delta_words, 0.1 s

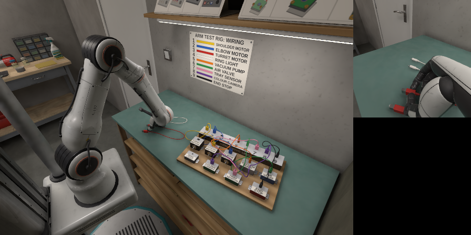R -217 719 867, -52 84 13, 26 1 96, 0, tips 25 52 154, 26 80 156, 9 62 99, -14 57 89, -30 56 80. Base. Camera 731, -4 60 80, 100 7 0

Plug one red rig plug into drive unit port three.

R up 14 tipaway 0 open 1t503520489i504481488m500500496r500501496l500501497 B500500500
